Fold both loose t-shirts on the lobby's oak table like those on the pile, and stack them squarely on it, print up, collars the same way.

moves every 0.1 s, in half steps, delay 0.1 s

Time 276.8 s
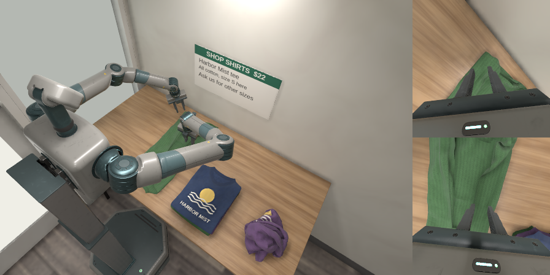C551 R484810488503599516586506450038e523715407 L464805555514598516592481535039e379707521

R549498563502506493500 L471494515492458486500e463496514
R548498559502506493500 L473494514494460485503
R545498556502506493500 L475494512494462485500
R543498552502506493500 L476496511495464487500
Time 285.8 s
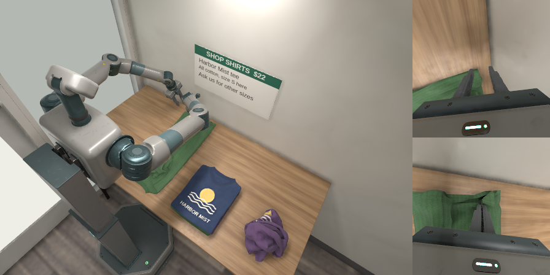C551 R504819538536593509576477439003e497721455 L463804574525595520553470579045e370705540

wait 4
R501502497
R503508497
R503516497
R505520496
R505520496
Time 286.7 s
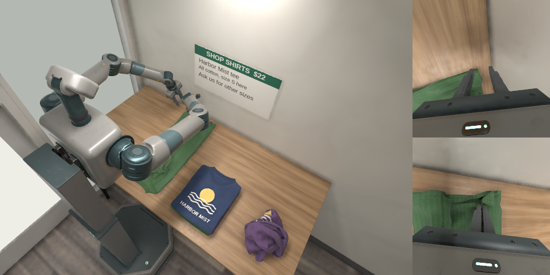C551 R505820538536593510576477439003e496722455 L463804574525595520553470579045e370705540

R504518494500500500509
hold
hold
R499498498
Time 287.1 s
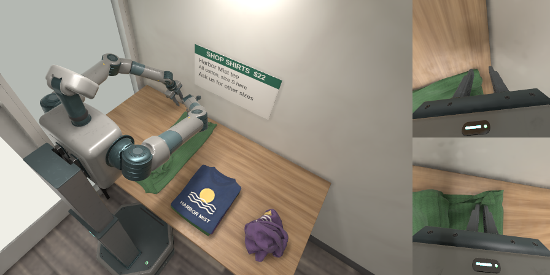C551 R506824538536593509576477439012e495724455 L463804574525595520553470579045e370705540

R497496499500500500512
hold
R497492497
R499484496
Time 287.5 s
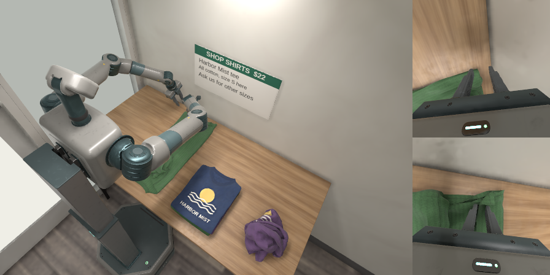C551 R505824538536593509576477439024e495724455 L463804574525595520553470579045e370705540

R500470496503498501504
R500456496503498503500
R502446495505498507500
R502446495505498509500
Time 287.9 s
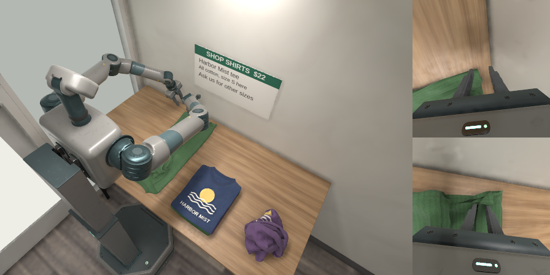C551 R505820538535593510576478439028e497722454 L463804574525595520553470579045e370705540

R503452497505496509503
R505470496505498509500
R506482498505500509500
R505492496504504509500
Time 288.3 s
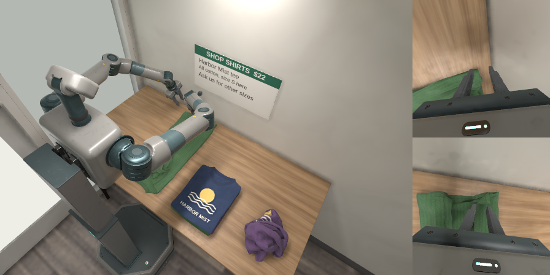C551 R506814538531594513578482440031e504717451 L463804574525595520553470579045e370705540

R505496496504506509500
R505498496504510511500
R509498496502514512503
R509498496502518512500
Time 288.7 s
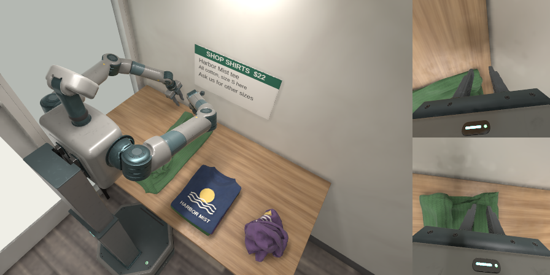C551 R507812538526595515577488437031e506717449 L463804574525595520553470579045e370705540

R509498496503520514503
R509498496503522514500
R511498494502524516500
R511498494502528516500
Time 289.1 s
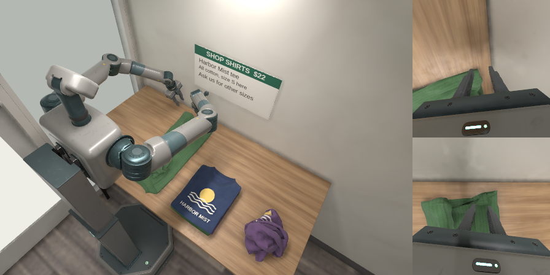C551 R508813538521597513570495429035e507718449 L463804574525595520553470579045e370705540

R511498494502530516503
R511498496504532516500
R511498496504534518500 L500498496
R513496495506536517500 L502500495
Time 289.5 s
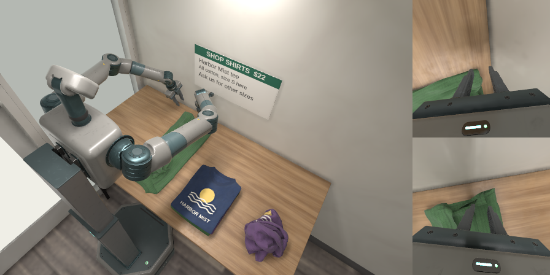C551 R510813537514598512559501419038e507719448 L463804574525595520553470579045e370705540

R513496495507538519500 L504502494499500498500
R515496494506538517500 L504504494
R515498494507540519503 L506504493499502496500
R513498495508540516500 L508504493
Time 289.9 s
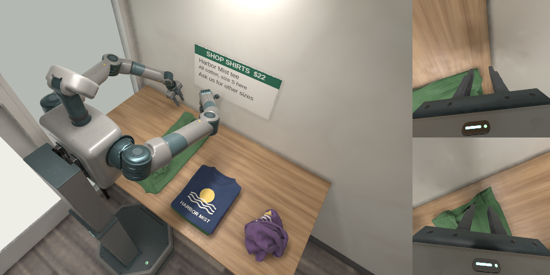C551 R512813537508599513543508410038e509720446 L463805573525595520553470579045e371705540

R513498495510542515500 L510506492500502496500
R513498495510542515500 L509508490
R513498495510540515500 L511508489500500496503
R511496496512540515500 L511508489499500496500
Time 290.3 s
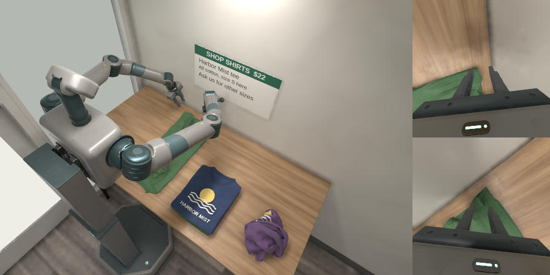C551 R515813537501599517517516403041e511721443 L465806573527594519553469579045e371706540

R513496495512540515503 L512508491498502494500
R513496495513540512500 L512508491
R511498494513538512500 L514508491500502496500
R511498496512538510500 L513510489500502496500
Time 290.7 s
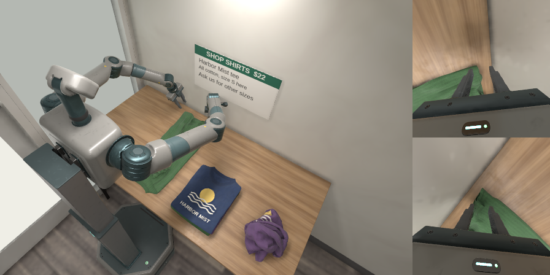C551 R517813536497597523494523403044e515723438 L467808572530594518553468578048e372708539

R509498495512536510500 L513510489500500494500
R509496496512534510500 L511510489
R509496496512532508503 L512508491498500494500
R509496496511530507500 L510508492499502496500
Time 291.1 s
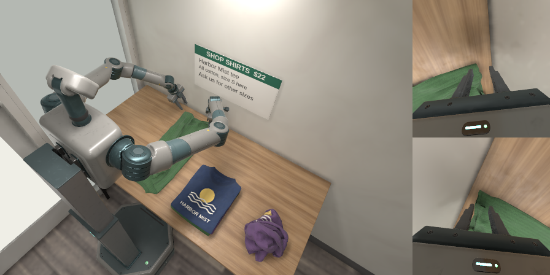C551 R519813536497595530473528408044e519724433 L469810570532593518553467578048e372710539

R507498495509528507504 L510508492499502496500
R505498496508526505500 L509506490499502496500
R505498496508522505500 L507506491
R503498497508518503500 L506504493
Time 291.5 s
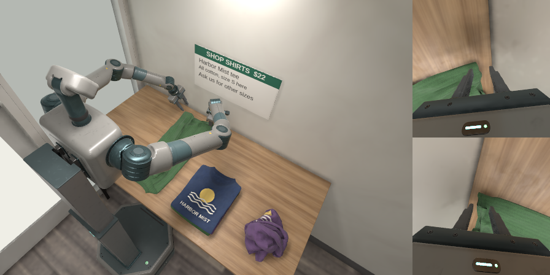C551 R521813536499594535458532415048e522725429 L471811569534592517553466578048e373712538

R503498497505516502500 L504504494501500497500
R501496497504512500503
L500500496
R499496498 L499500496499500498500
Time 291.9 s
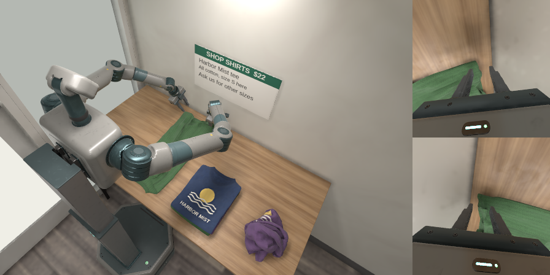C551 R521813536501592538449534421051e523726427 L472812569535592517552466578048e373713538

R499498498 L499498496
L499498498
hold
hold
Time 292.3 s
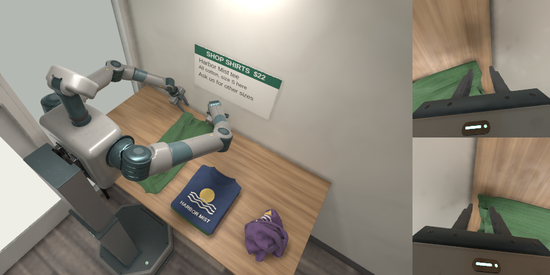C551 R521813536502592539448534422051e523726427 L472813568536592516552466578048e373713538

hold
R496496495 L498496494 B501500500
R495496491 L494496489 B503500500
R490498485500502500500 L490498485 B507500500
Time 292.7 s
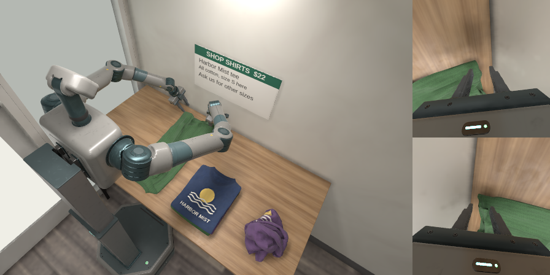C551 R521812536502592539448534422051e523726427 L472813568536592516552466578048e373713538

R488498479 L486498480 B510500501
R484500474 L484500474 B512500501
R482500470 L483500472 B513500501
R481498467 L482498468 B513500501
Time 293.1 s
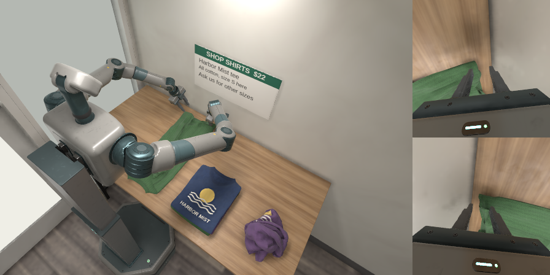C551 R522813537502592539448534422051e527726428 L473813569536592516552466578048e373713541

R482496468 L482496470 B512500501
R486496473 L484496474500502500500 B509500500
R488498481 L488496479 B506500500
R491498488
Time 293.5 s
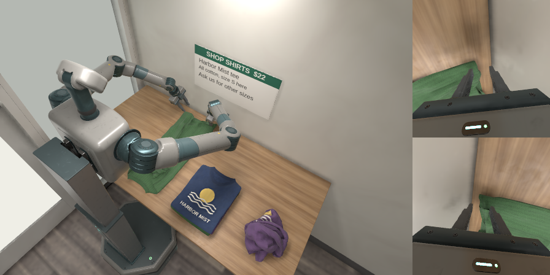C551 R522812537502592539448534422051e532726428 L473813569536592516552466578048e373712547

hold
hold
hold
hold
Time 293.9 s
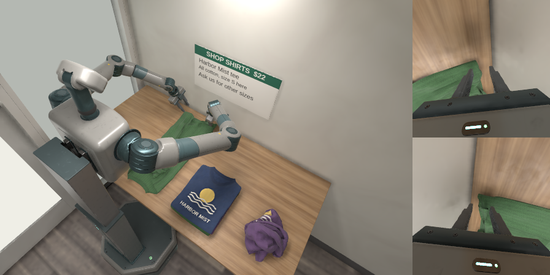C551 R521812536502592539448534422051e533726428 L472812568536592516552466578048e372711547

R500500500500500500497
R503504503497502499500 L499504498499500503500
R507512506494502500497 L498512494498500507500
R513522512489504500500 L500524494498500511500
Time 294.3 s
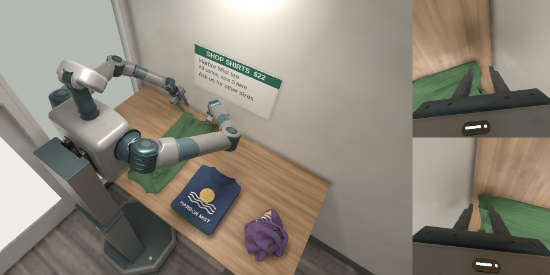C551 R522813536502592538448534422047e533726428 L472813569536592516553466578048e372711547

R519532516485506499500 L502534493495500515497
R519538516485506499500 L502538493495500515500
R516538513487504500500 L502538495496498512500
R509532507 L500532494
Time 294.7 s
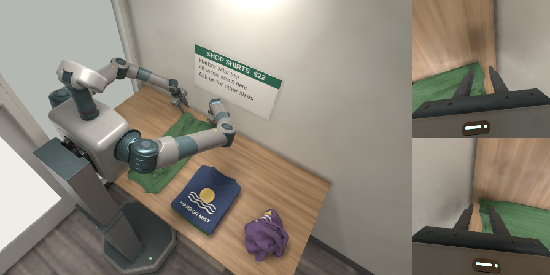C551 R525818539503595531445528421047e528728435 L473818568528595513555472579045e378714545

R503526501497502499500 L499528496
R499524498 L497524497
R499522498 L497520499
R499516498 L499516498
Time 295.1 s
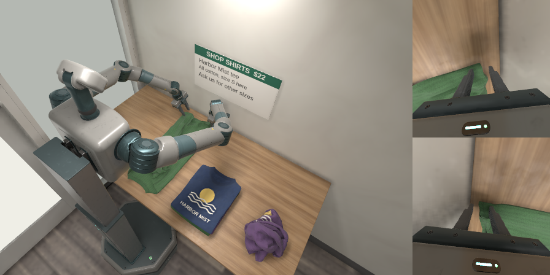C551 R526823540503596529445526421047e524730439 L473823568526596513555474579045e381717543

R499512498 L499512498
R497506499
hold
R495502493496500501500 L496502495497500503500
